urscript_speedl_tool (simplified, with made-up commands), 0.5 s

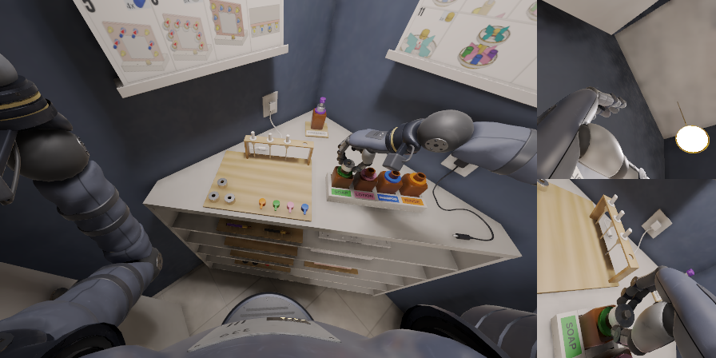R 233 388 365, 0 99 12, -63 -10 77, 25, tips 15 27 124, 24 66 126, 7 67 125, -10 42 56, -22 42 51. L -232 -42 208, 62 -70 35, 67 71 24, 96, tips 15 12 123, 21 -106 124, 4 -106 125, -13 -107 122, -28 -104 102. Camera 1393, 0 78 62, 100 0 0

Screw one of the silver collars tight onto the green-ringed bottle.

right: speedl(in_tool([-0.004, 0.004, 0.012, 0.01, 0.01, 0.00]), a=5)
right: rq_move(228)
right: set_thumb([0.000, 0.000, 0.000])
right: set_index([0.000, 0.000, 0.000])
right: set_middle([0.000, 0.000, 0.000])
right: set_ring([0.000, 0.000, 0.000])
right: set_little([0.000, 0.000, 0.000])
left: speedl(in_tool([0.000, 0.000, 0.000, 0.00, 0.00, 0.00]), a=5)
left: rq_move(0)
left: set_thumb([0.000, 0.000, 0.000])
left: set_index([0.000, 0.000, 0.000])
left: set_middle([0.000, 0.000, 0.000])
left: set_ring([0.000, 0.000, 0.000])
left: set_little([0.000, 0.000, 0.000])
